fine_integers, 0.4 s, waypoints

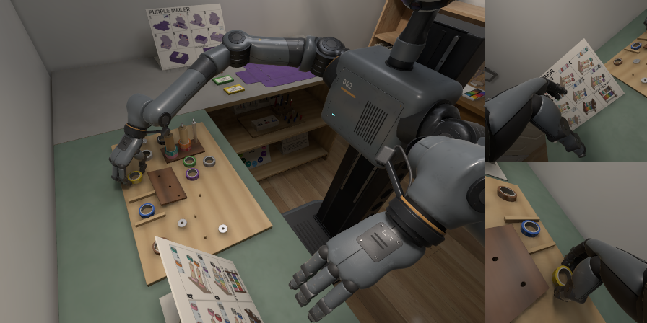R 756 -231 39, 0 0 -100, 87 49 0, 40, tips 17 16 124, 26 73 125, 6 72 125, -13 40 66. L 499 322 269, 0 0 -100, -100 0 0, 96, tips 17 13 122, 29 -106 123, 6 -107 125, -18 -107 121. Base. Camera 707 388 660, -34 -62 -71, -90 44 5
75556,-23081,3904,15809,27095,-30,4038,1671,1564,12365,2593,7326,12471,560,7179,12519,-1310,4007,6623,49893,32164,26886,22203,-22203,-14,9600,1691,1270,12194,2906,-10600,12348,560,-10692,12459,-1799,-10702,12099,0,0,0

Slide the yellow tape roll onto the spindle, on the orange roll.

72367,-24469,10898,18501,25324,-46,2344,1771,2664,12165,2593,6926,12371,560,6830,12355,-1310,4007,6323,49857,32169,26908,22206,-22206,-6,9600,1691,1270,12194,2906,-10600,12348,560,-10692,12459,-1799,-10702,12099,-6,2,2
